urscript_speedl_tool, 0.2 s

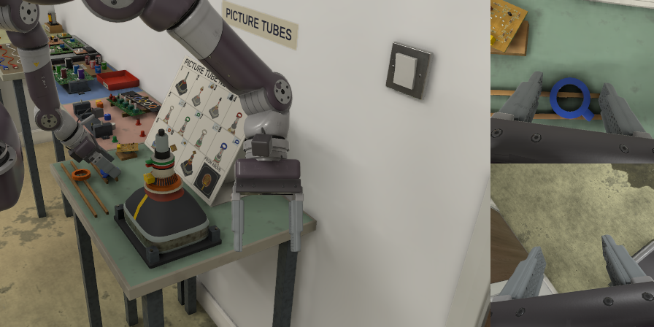R 47 443 596, 3 81 -59, -100 -1 -6, 74. L -352 663 1232, 57 77 28, 44 0 -90, 73. Base. Camera 690, 2 46 89, 100 -3 0

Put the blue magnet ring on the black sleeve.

speedl(in_tool([0.000, 0.000, 0.000, 0.00, 0.00, 0.00]), a=5) # right
rq_move(55) # right
speedl(in_tool([0.001, 0.000, 0.002, -0.02, -0.03, -0.01]), a=5) # left
rq_move(164) # left
set_base([0.000, 0.000, 0.00])
